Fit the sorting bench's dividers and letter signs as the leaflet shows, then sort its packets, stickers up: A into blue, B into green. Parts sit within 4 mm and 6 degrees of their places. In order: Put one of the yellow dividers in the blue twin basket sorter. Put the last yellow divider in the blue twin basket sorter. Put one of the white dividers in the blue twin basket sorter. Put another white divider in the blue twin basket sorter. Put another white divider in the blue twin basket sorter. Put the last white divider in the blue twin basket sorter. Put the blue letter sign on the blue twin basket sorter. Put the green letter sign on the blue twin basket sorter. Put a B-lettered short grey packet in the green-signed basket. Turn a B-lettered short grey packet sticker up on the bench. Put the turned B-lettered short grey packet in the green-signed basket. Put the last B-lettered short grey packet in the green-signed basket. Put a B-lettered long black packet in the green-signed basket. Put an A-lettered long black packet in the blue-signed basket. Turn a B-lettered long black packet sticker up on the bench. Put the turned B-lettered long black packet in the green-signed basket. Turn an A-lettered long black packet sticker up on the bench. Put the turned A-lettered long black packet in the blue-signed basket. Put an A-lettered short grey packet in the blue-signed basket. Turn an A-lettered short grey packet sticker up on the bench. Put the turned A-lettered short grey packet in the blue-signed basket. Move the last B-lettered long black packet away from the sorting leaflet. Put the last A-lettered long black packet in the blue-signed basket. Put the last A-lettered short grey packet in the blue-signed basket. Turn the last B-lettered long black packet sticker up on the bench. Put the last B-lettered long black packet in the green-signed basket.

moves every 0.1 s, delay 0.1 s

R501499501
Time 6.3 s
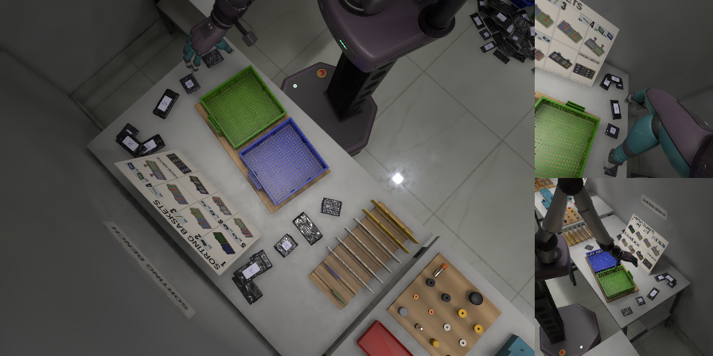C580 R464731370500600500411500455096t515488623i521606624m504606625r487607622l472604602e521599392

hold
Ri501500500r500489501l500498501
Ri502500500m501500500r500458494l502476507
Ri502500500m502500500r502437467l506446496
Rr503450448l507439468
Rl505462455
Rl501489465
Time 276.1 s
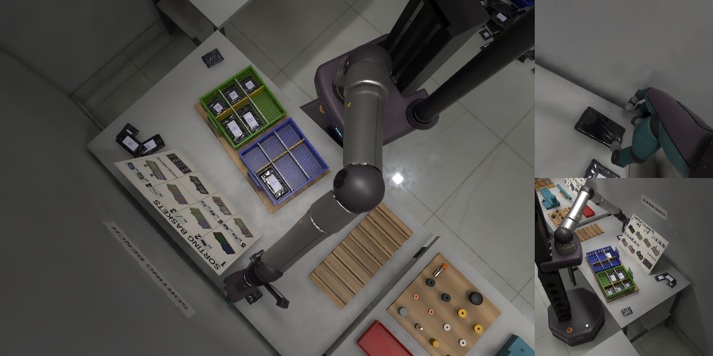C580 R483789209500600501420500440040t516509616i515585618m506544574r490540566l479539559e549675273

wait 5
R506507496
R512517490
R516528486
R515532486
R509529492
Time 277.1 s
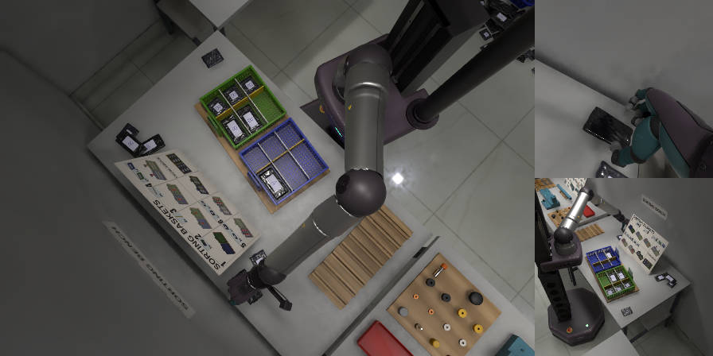C580 R487794206500600501420501440040t516509616i515585618m506544574r490540566l479539559e551681271

R505523497
R501515500
R500510501t500502497i500495492
R501510502t500505493
R500510502t501505493i501496493
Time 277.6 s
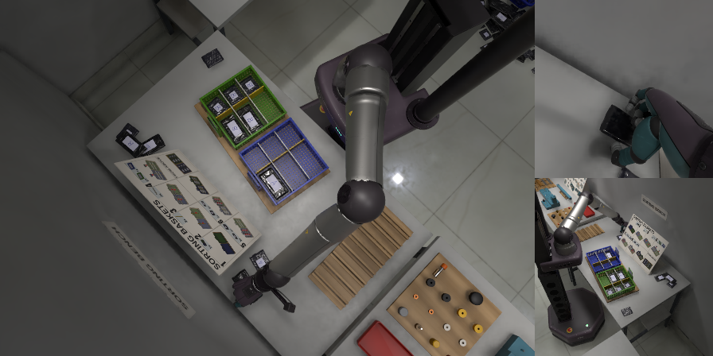C580 R489803203500600500420500440039t515509615i515583616m506544574r490540566l479539559e553689268

R499508502t501505494i501496496
R500506502t500500501i500499500
Rt500503502i500496501m500500499r500500499
Rt500507502i501492500m500500497r500500497l500500498
Rt500510501i501489499
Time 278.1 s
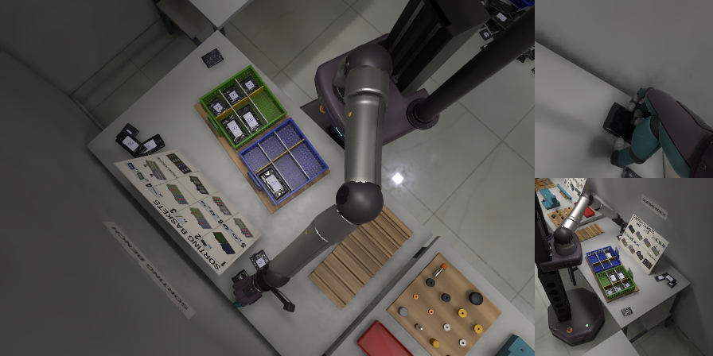C580 R489805203500600500420500440032t515514608i516579609m506544574r490540566l479539559e552691268

Rm500500497r500500497l501500497
Rt501511499i501490497m500500497r500500497
Rm500500497l501501498
Rm500500497r500500497l500500498
hold
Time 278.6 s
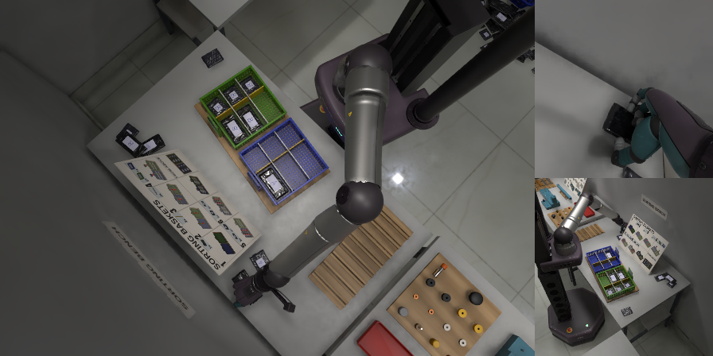C580 R489805203500600500420500440031t515514608i516578609m506544569r490540561l479539556e552691268

Rm500500497r500501497l500500498
R500504503
R500503503m500500497r500501498l500501498
hold
R500502503
Rm500501498r500501499l500501499
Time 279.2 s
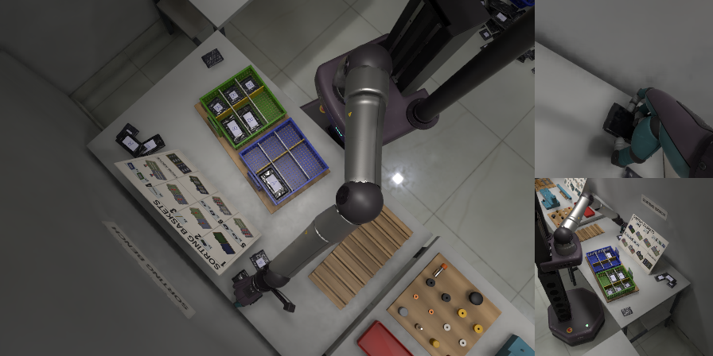C580 R489805203500600501420501440031t515515608i516578609m507544564r490541557l478540552e552691268

hold
R500501503
R500500503r499501499l500501499
R500498503
R500495502
R500491502
R500486501
R501484502
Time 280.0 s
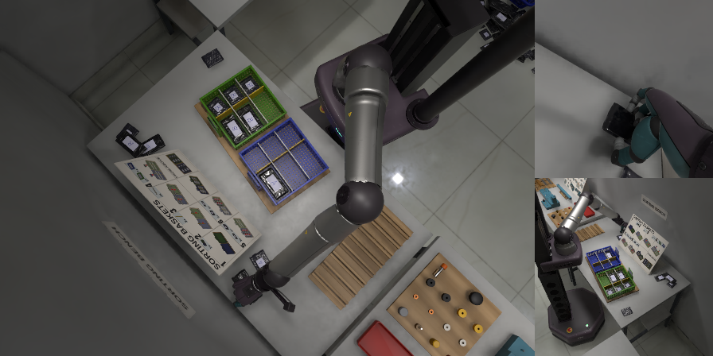C580 R489804203500600501420501440031t515515609i516578609m507545562r490543556l478542551e553690268

R501488501t501510498
hold
hold
hold
R502485499499500500500
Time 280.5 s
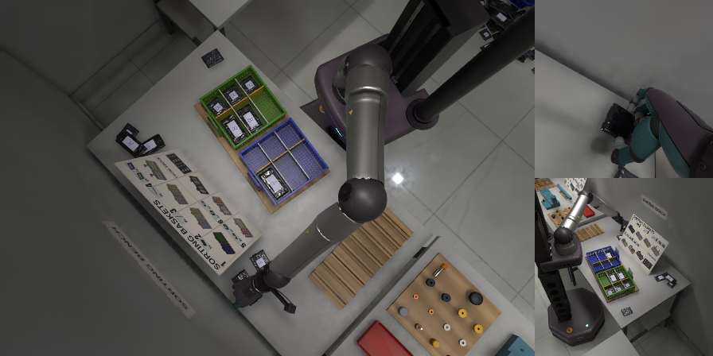C580 R489800203500600501420500440030t516516609i516577608m507545562r489543556l478542551e553686269

R505472498497501500500
R510468502491504499500
R513476508484507498500
R514485513480510498500
R513490514479510498500
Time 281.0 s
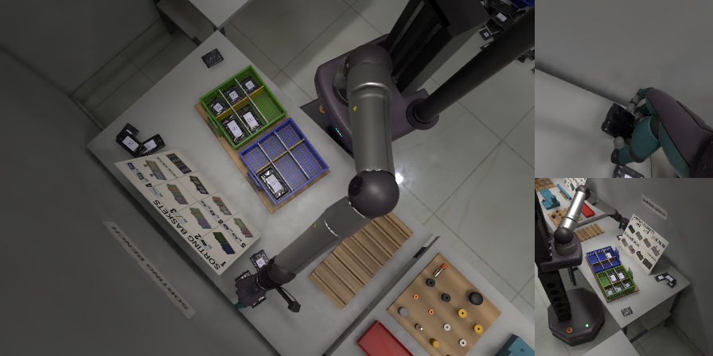C580 R492790204501599488416494445030t516515610i516577608m507545562r489543556l478542551e556678271

R513493514480510498500
R513494514480510498500
R514494514479511498500
R514493514479511497500
R514494515479511497500
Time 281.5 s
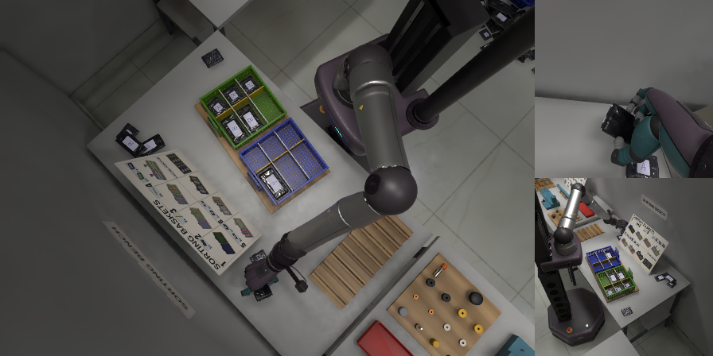C580 R498787208500590457409483464030t516516610i516577608m507545562r489543556l478542551e564674272

R514494514479510498500
R515495514479510498500
R515495514478511498500
R515495514478511497500
R516495515477511497500e512515495
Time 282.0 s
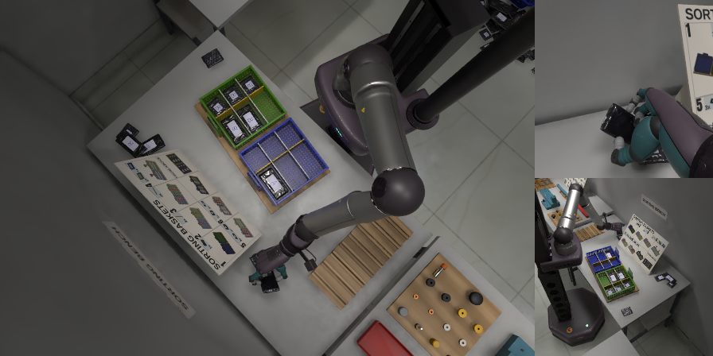C580 R504784213494571430403478486030t516515610i516577608m507545562r489543556l478542551e568676271

R516495514477511498500
R517495514477512498500
R516495514477512498500
R516495514476512497500
R517496513476511497500
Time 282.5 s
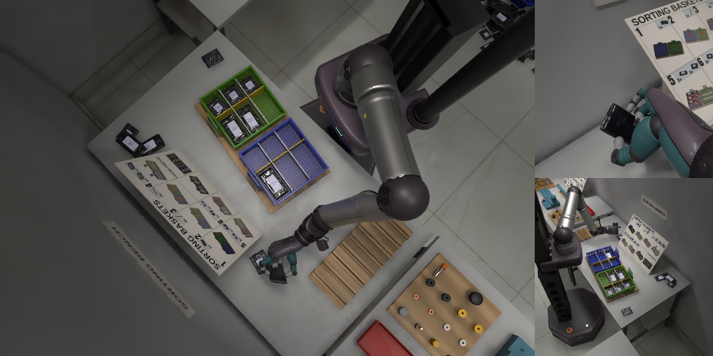C580 R511781218482544412402482511030t516515610i516577608m507545562r489543556l478542551e573682269

R517495513475512497500
R517495513475512498500
R517496512476512498500
R515503511479510498500e510523497
R512511509484508498500e508526497
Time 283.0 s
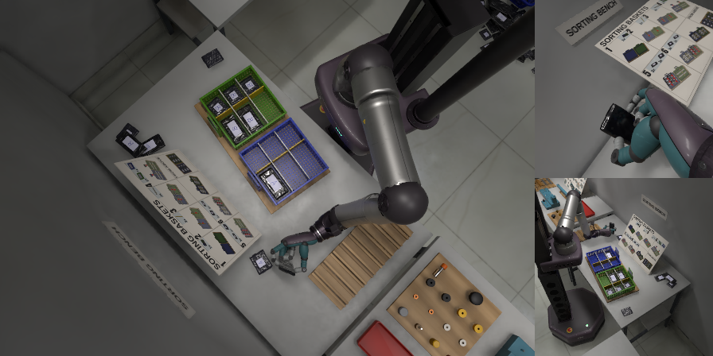C580 R518778224466511406406494533030t516515610i516577608m507545562r489543556l478542551e576690268

R507518505490505499500
R503519503
R501514501
R500507501
hold
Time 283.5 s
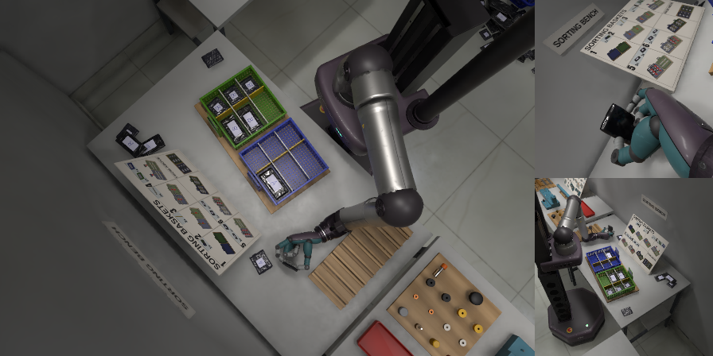C580 R520784225461500408408500539030t516515610i516577608m507545562r489543556l478542551e577701266

hold
hold
R503500508
R506502516
R511505526t501510497i501492499
R514507533
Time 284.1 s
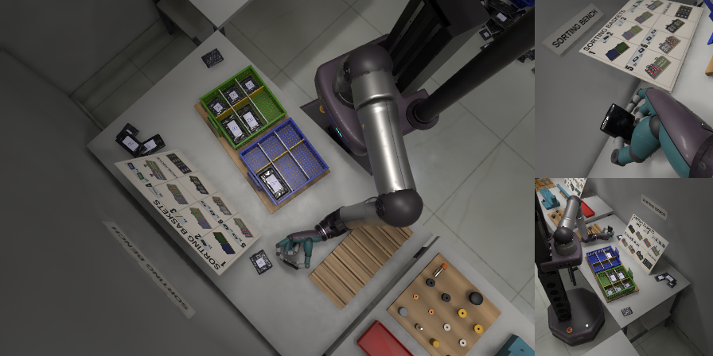C580 R521785227461500408408500539030t516515610i516577608m507545562r489543556l478542551e578702266

R517507537
R517507539t500507498i501493498
R517507540t499502499i500497499
R517505540t499499502i500501502e514512502
R517501542t499497505i500503505
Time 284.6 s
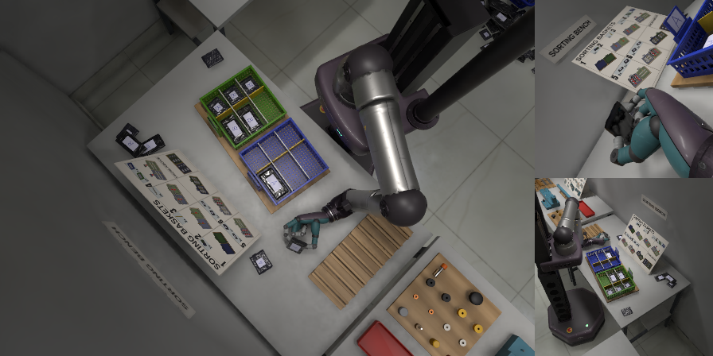C580 R527788243461501408408500539030t516516609i516577609m507545562r489543556l478542551e582706267

R517498541501500499500t499495508i500504508
R513490532509500496500t500496506i499504506
R508484520519500492500
R503484508528500488500t500498501i500502501m500499504r500499504l501498503
R500489502532500486500m500499506l500499503
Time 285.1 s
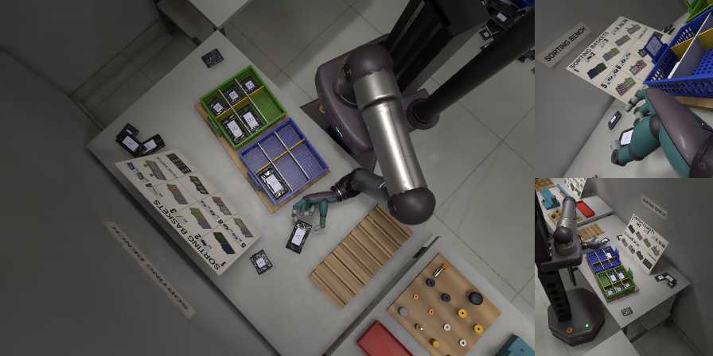C580 R534787258461511408408500539038t515511617i515583618m507545562r489543556l478542551e585701268

R497494497533500486500t500498500i500502500m500500507r501497504l501498506
R496497494533500486500m500500506r500499505l500499503
R495499492532500486500t500499500m500500506
R495499492531500486500r500500504l500500502
R495499493529500487500
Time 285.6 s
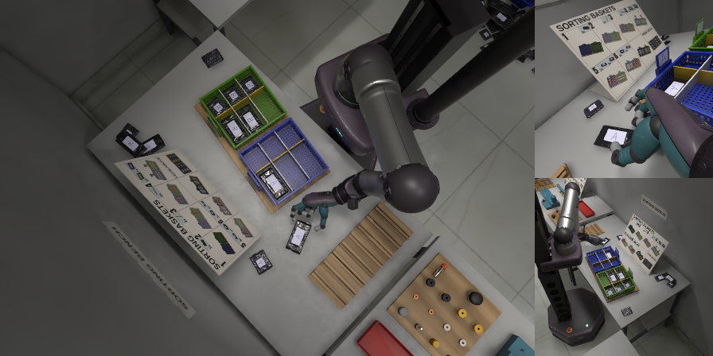C580 R533786258469561427408500539041t515509617i515585618m507544572r490540563l478540556e572671273

R496499493527500488500r500500502
R497500493524499489500l501500502
R497500493523499490500r500500501
R497500493522499490500
R496501493522500490500
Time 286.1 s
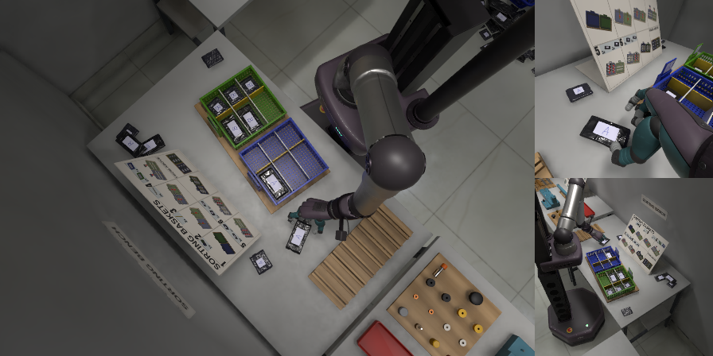C580 R532787255482589458408500539041t515509617i515585618m507544574r490540566l479539559e559656282

R496501493523500490500
R496502494523499490500
R497502495521499491500
R498501496516499493500
R499501498510500496500
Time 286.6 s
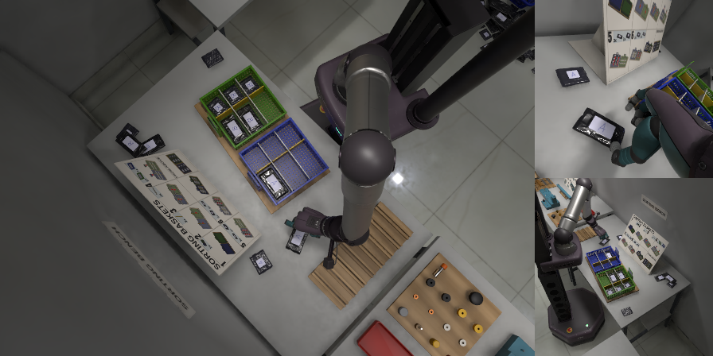C580 R530788253496600491408500539041t515509617i515585618m507544574r490540566l479539559e546657284

R500500500504500498500
hold
hold
hold
R498505495
R495511489500501500500
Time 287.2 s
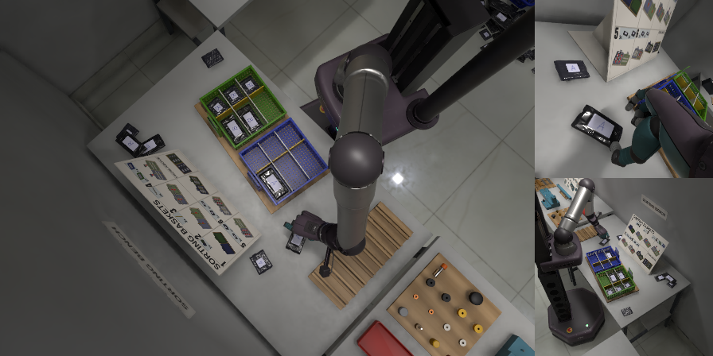C580 R530789253500600500408500539041t515509617i515585618m507544574r490540566l479539559e543659283

R493518482
R492522479500502500500
R494524483e501527485
R496525490
R499521496
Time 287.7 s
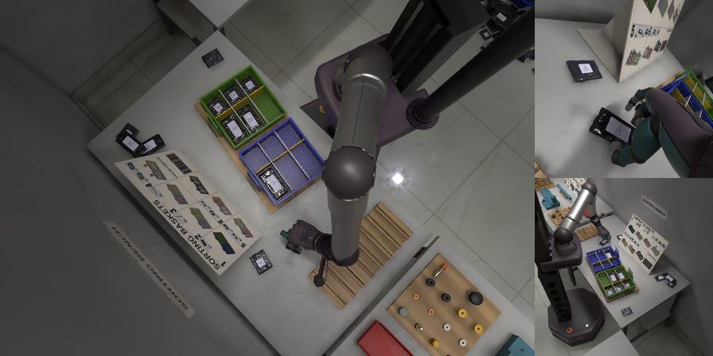C580 R527797245500600501409500541041t515509617i515585618m507544574r490540566l479539559e542668278

R500516499
R501511501
R500508501t500502496i500495493
R500509502t501504493
R500510502t501505493i501495493
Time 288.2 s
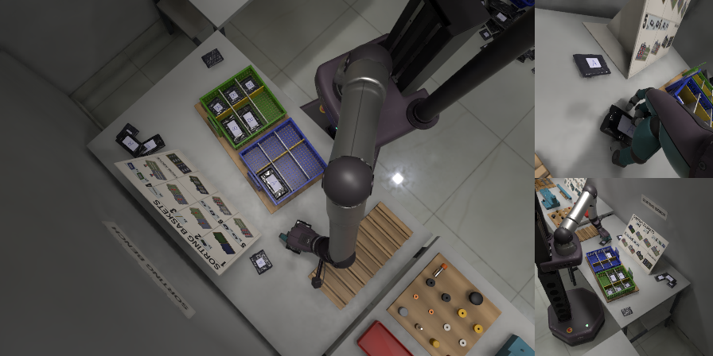C580 R527803244501600500409501541040t514509616i515584616m507544574r490540566l479539559e542673276

R499508502t501506494i501496496
R500505502t501502499i500501500
R500504502t500503502i500496501m500500499r500500499
Rt500506502i501492500m500500497r500500497l500500497
Rt500510501i501489499
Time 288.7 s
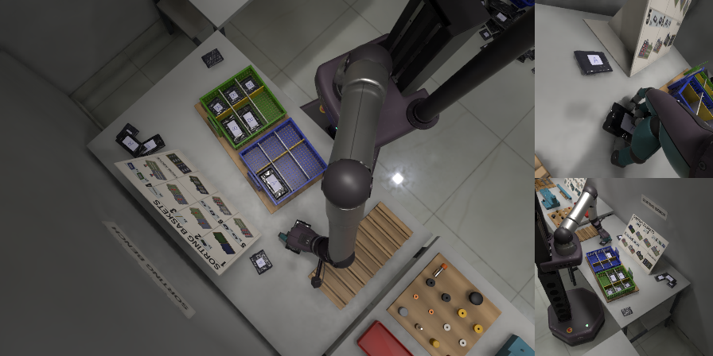C580 R527805244500600500409500541032t515514608i516579609m507544574r490540566l479539559e542675275

Rm500500497r500500497l501500497
Rt501511499i501490497m500500497r500500497l501501498
Rm500500497r500500497l501501498
hold
Rm500500497r500500497l500500498
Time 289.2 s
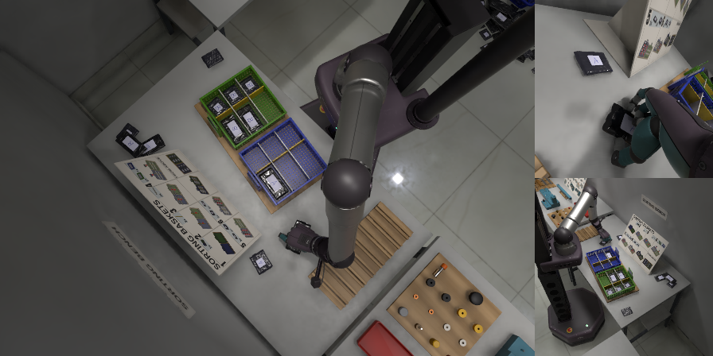C580 R527805244500600500409501541031t515514608i516578609m507544568r490540561l479540555e542675275

hold
Rm500500497r500501497l500500498
R501503502
R501502502i501491498m500501497l500501498
hold
R501501502t502511499r499501499
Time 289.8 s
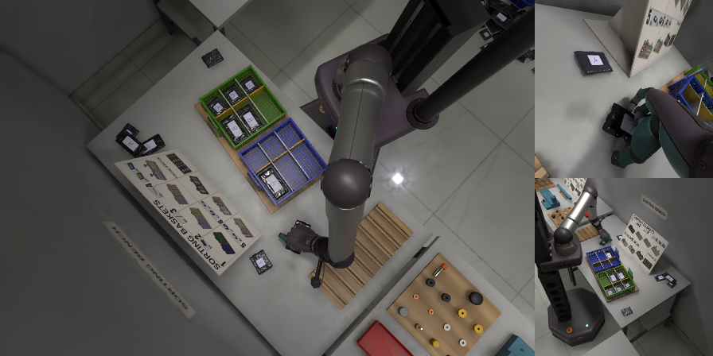C580 R527805244500600500409501541032t515514608i516578609m507544564r490541557l479541552e542675275

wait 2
R500499502r500502499
R500497502
R500494502
R501490502
R501486501
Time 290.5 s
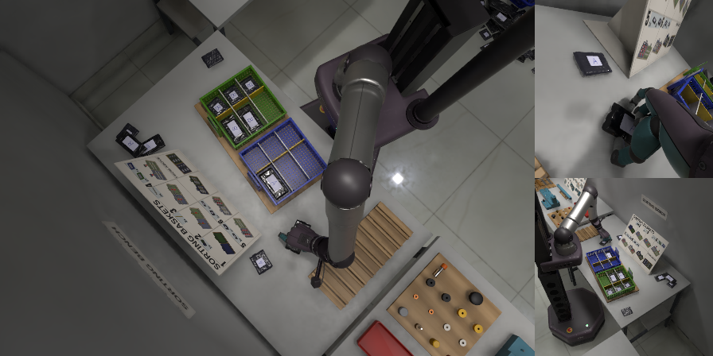C580 R527804244500600500409500541032t516515609i516578609m507545563r490543556l478541551e542675275

R501485501
R500489501
hold
R500498502
hold
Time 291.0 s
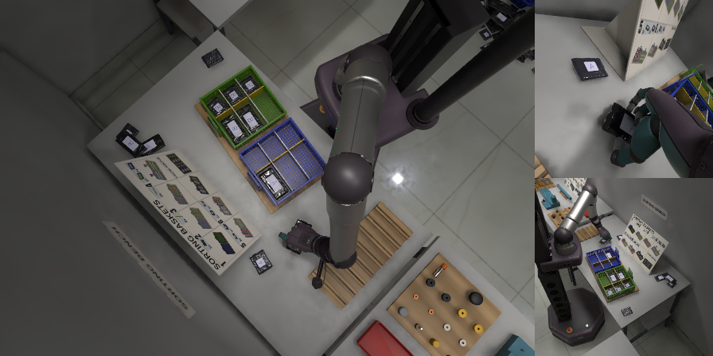C580 R527800244500600500409500541032t516515609i516578609m507545563r490543556l478541551e542671277

hold
R500484501
R500468501
R500451500e502465519
R500444501500499500500e503460524
R499439501499494500500
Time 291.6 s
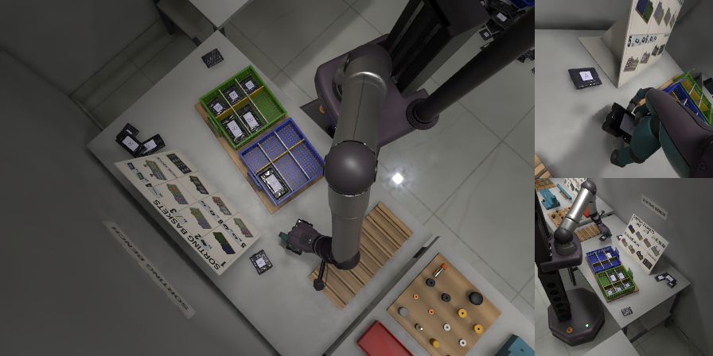C580 R527788244500600500409500541032t516515609i516578609m507545563r490543556l478541551e542664281

R497439502498488500500
R493447502496478500500
R490457502494471499500
R488469502493466499500
R488475502492464499500
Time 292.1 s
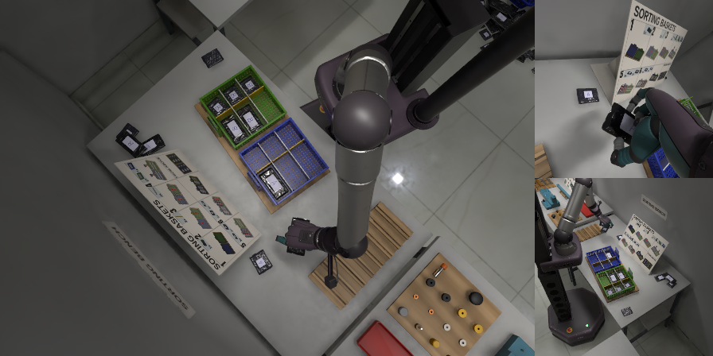C580 R524765244502600495401502513032t516515609i516578609m507545563r490543556l478541551e542644297

R488479502492463500500
R488480502492463500500
R488480502492464499500
R488480502493464499500
R489481503493466499500
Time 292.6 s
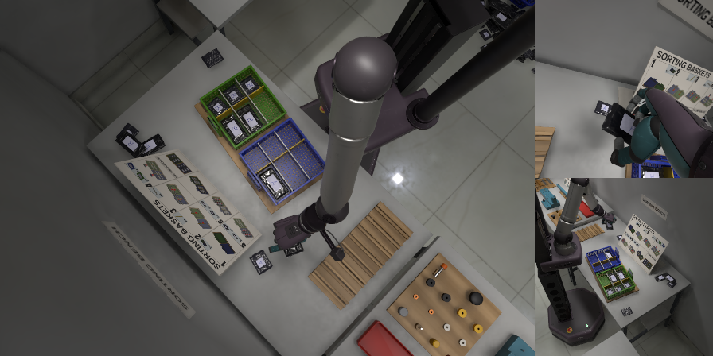C580 R518754244509598485412501452032t516515609i516578609m507545563r490543556l478541551e541631317

R490483503494469499500
R491485504494471499500
R492486505495471498500
R491486506495470498500t499510498
R491486507495468498500
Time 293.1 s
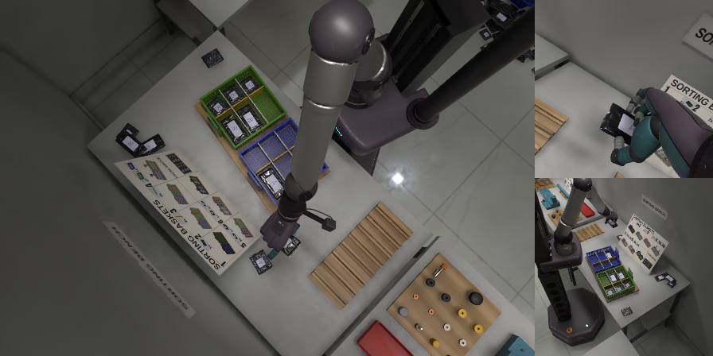C580 R515749245518597484440498420030t516516609i516577609m507545563r490543556l478541551e532630329

R491486508495466498500
R492486510495464498500
R493487511496463497500
R494489513497463497500
R495491515499463497500
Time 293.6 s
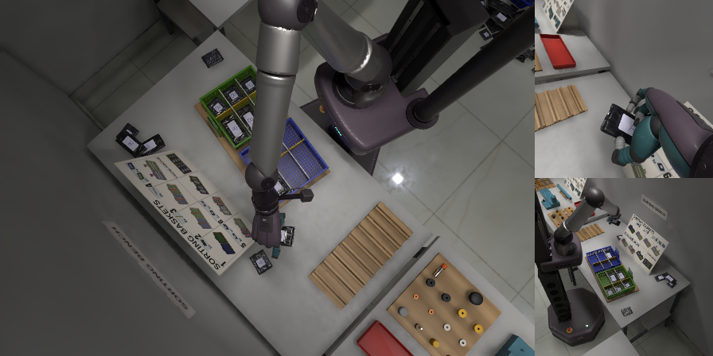C580 R512743249527596492490494401030t515516609i516577609m507545563r490543556l478541551e511639347

R497493516500463497500
R499495519501463497500
R501497520502463497500
R502498523503463498500
R504500524504463498500
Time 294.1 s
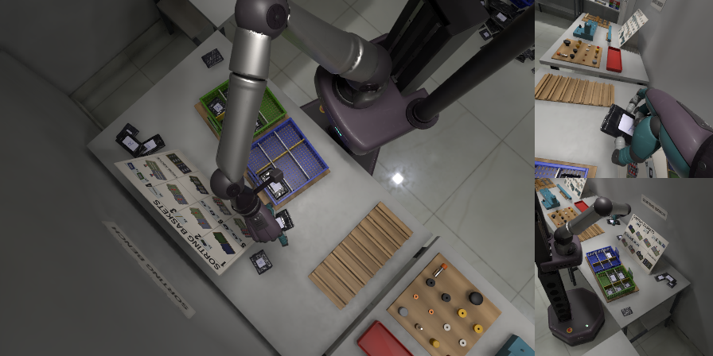C580 R511741258531595510545495411030t515516609i516577609m507545563r490543556l478541551e500649350

R506501527504463498500
R507503528505464499500
R509504531506464499500
R510506533507463500500
R511507534508463500500
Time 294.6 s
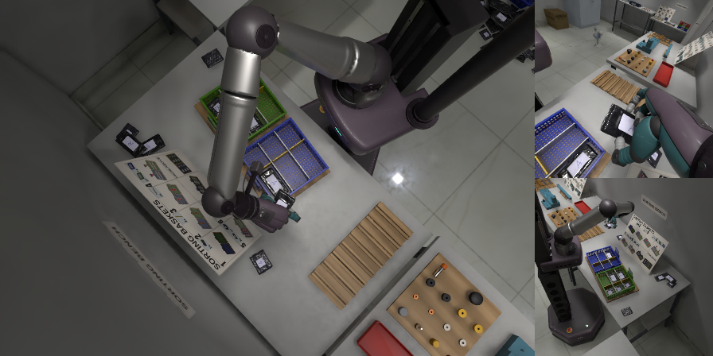C580 R513742272520593532586499449030t514516609i516577609m507545563r490543556l478541551e496655343

R512507535508463500500
R513507535508463501500
R513508536508463501500
R513508536508463501500
R513508536508464500500
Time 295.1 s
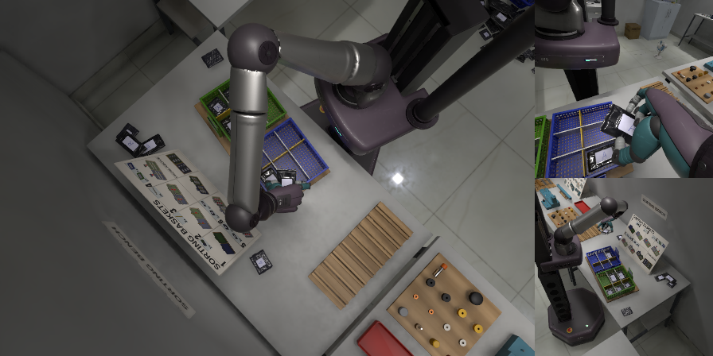C580 R516746288496588547600503504030t514516609i516577609m507545563r490543556l478541551e496656335

R513511537507464500500t502510498
R513517537507464500500
R511528531506470501500
R508541521504480501500
R505550511502489500500
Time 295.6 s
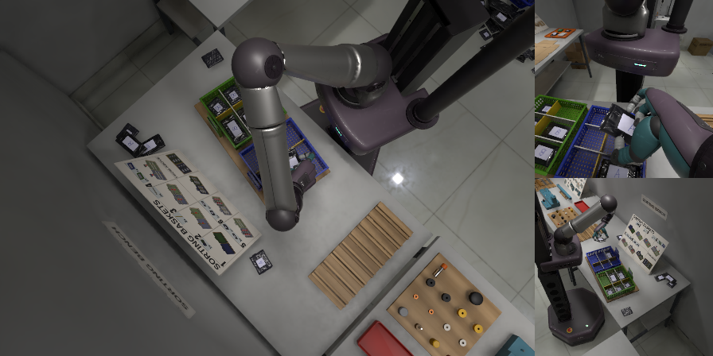C580 R520754303469583547585501553030t516516609i516577609m507545563r490543556l478541551e498657328

R503554505
R501551502
R501547502
R501542501
R501539501e492530489
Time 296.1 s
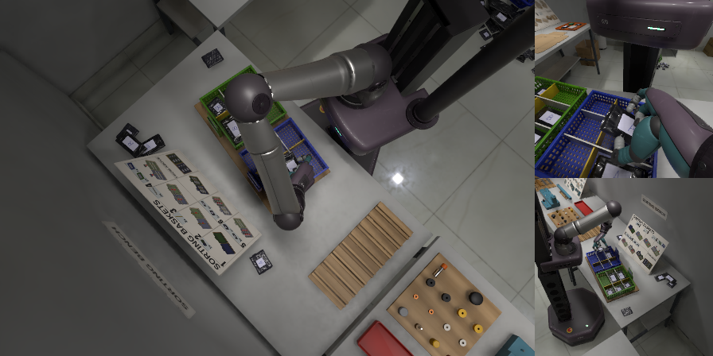C580 R521777305467582547581500558030t516516609i516577609m507545563r490543556l478541551e494671318

R501533501e494527491
R501525501
R501516501
R500507501
hold
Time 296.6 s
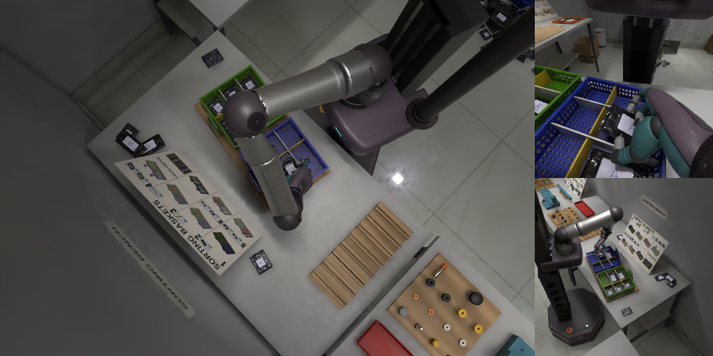C580 R521789305467582547581500558030t516516609i516577609m507545563r490543556l478541551e491682313

hold
Rt500509498
Rt500504499i501496499
R501498500t500500501i500500501
R502496499t499497504i499502504
R502494499t500499502i499501502
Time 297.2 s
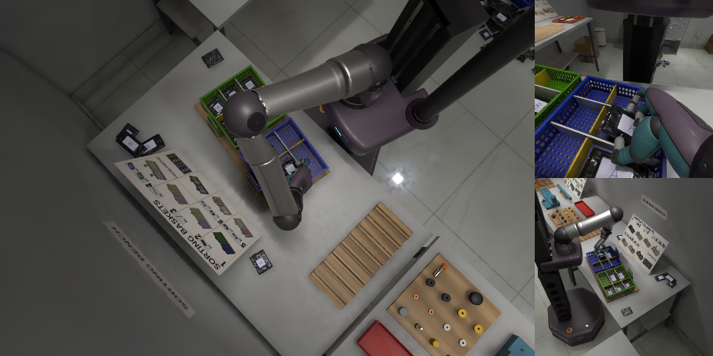C580 R521789305467582546581500558031t515515610i516577610m507545563r490543556l478541551e491683313

R502491499t500496505i500505506m500499504r500499502l500499502
R502490500t500496503m500498507r500498506l500498505
R501492500t500496503i500504504m500498507r500499504l500499504
Ri500502501m500500506r500497504
Rm500501505r500498504l501500502
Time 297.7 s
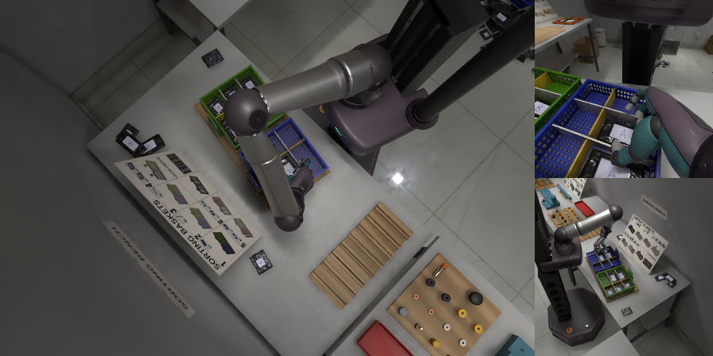C580 R521786304467582546581500559038t515510615i515584617m507543570r490541561l478540555e492680314

hold
Rl500500502
Rr500500502l500500502
Rr500501502
hold
R501500501l501500501
hold
Rl500499501
hold
